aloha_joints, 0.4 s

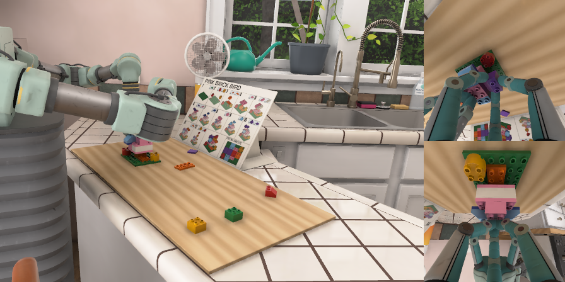R joints 74 6 -82 85 -104 64 72, 456 205 106, -13 69 -71, -93 17 34, 0, tips 0 -3 144, 3 6 145, -7 4 147. L joints 60 53 -55 115 -142 124 116, 442 260 88, 3 -12 -99, -22 97 -13, 24, tips 0 16 143, 21 -9 144, -21 -9 144. Torso joints 351. Base. Camera 203 -989 442, 38 88 -28, 92 -39 5
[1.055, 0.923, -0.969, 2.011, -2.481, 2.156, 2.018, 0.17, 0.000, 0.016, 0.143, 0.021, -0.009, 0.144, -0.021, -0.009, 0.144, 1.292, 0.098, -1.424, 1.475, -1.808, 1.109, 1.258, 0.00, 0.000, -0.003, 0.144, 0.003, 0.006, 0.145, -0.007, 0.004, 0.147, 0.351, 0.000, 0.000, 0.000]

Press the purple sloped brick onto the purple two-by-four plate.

[1.126, 0.897, -1.043, 2.006, -2.524, 2.229, 2.016, 0.07, 0.000, 0.013, 0.142, -0.001, -0.006, 0.135, 0.002, -0.005, 0.134, 1.279, 0.096, -1.439, 1.468, -1.814, 1.111, 1.258, 0.22, 0.000, 0.015, 0.132, -0.024, -0.013, 0.122, 0.024, -0.013, 0.122, 0.350, 0.000, 0.000, 0.000]
